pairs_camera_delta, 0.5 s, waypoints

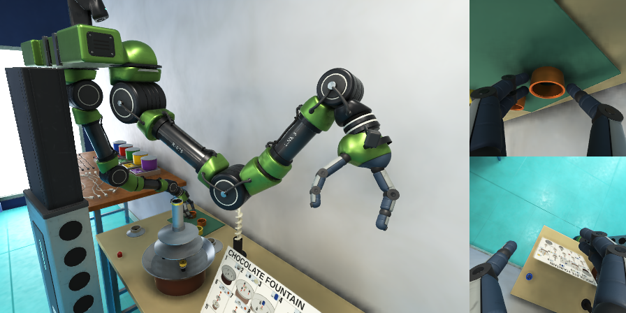R 203 95 466, -33 93 -17, -93 -28 25, 97, tips 0 -58 146, 12 56 147, -12 56 147. L -264 347 1596, 44 88 17, 19 -27 94, 58, tips 0 38 146, 12 -36 146, -12 -37 147. Base. Camera 810, 2 -96 -28

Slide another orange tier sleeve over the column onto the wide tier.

R: position x=+0 y=+0 z=+0 grip=+1 thumb thumb_x=+0 thumb_y=-1 thumb_z=+0 index index_x=+0 index_y=+1 index_z=+0 middle middle_x=+0 middle_y=+1 middle_z=+0 | L: position x=+0 y=-4 z=-1 grip=-25 thumb thumb_x=+0 thumb_y=-10 thumb_z=-1 index index_x=+0 index_y=+8 index_z=-1 middle middle_x=+0 middle_y=+9 middle_z=-1 | base forward=+0 left=+0 turn_left=+0.0
